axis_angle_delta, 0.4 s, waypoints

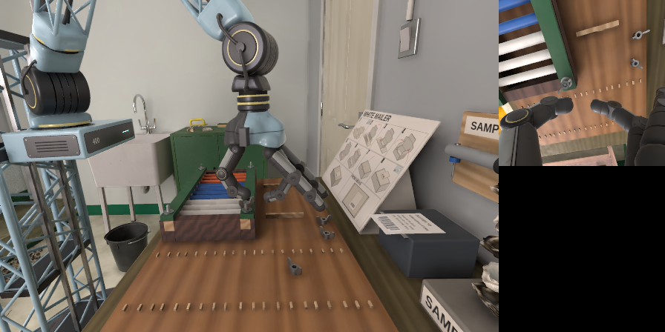R 623 -332 117, 0 0 -100, 93 -37 0, 27, tips 0 -26 158, 30 125 157, 0 24 160, -30 125 157. Camera 595 -820 322, 3 96 -27, 100 -4 -5

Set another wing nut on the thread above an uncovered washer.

position: 5.2 -8.8 -5.1; rotation: 0.00 0.01 1.00 29.4; gripper: 2.8; thumb: 0.0 0.0 0.0; index: 0.0 -0.1 0.0; middle: 0.0 0.0 0.0; ring: 0.0 0.0 0.0
